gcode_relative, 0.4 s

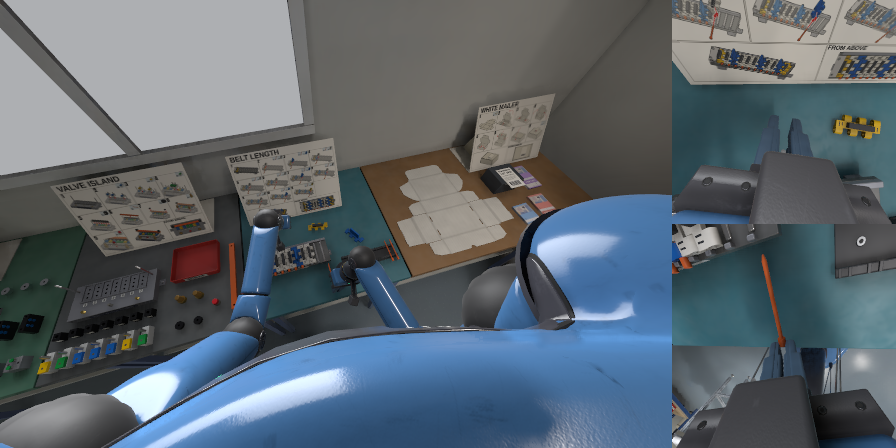R 317 -82 52, 0 33 -94, 0 -94 -33, 6. L 615 59 80, 49 -10 -87, -21 -98 0, 15. Base. Camera 97 -19 848, 51 -14 -85, -27 -96 0

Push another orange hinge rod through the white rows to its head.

T1 G91 G1 X9.4 Y61.9 Z-2.7 A3.8 B0.4 C0.1 S0.0
T2 G91 G1 X0.8 Y-0.3 Z-0.1
